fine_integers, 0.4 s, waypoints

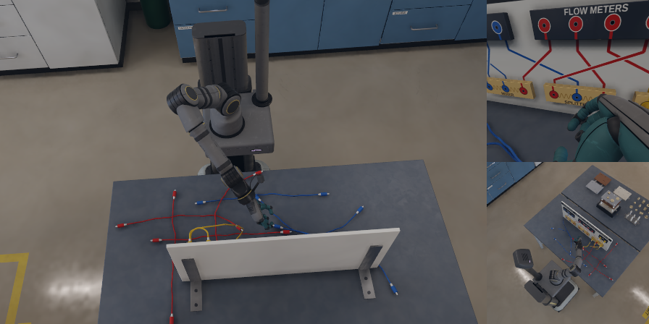R 532 143 117, 0 72 -70, 99 -10 -10, 14, tips 14 20 90, 14 58 91, 5 36 63. Base. Camera 1218 40 1574, -54 1 -84, 7 100 -3
53233,14296,11739,-18541,-16106,-6819,1441,1355,2035,9019,1408,5826,9146,535,3646,6269,0,0,0

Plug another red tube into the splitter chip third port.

51996,17114,3644,-17954,-16928,-7695,1479,1340,1963,8997,1396,5817,9148,534,3705,6307,3,16,1
